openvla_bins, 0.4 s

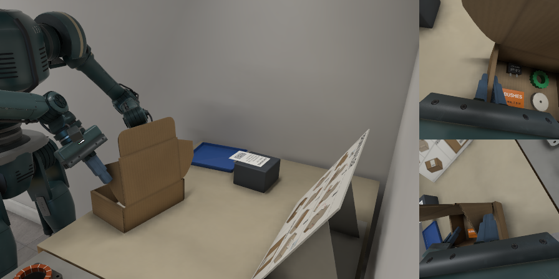R -253 95 874, 54 80 26, -60 58 -55, 0. L -132 120 1080, 45 89 -7, -64 27 -72, 9. Base. Camera 1408, 3 -93 -37

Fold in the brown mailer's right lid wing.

147 124 142 73 144 117 0 128 128 128 128 128 128 0 128 128 128
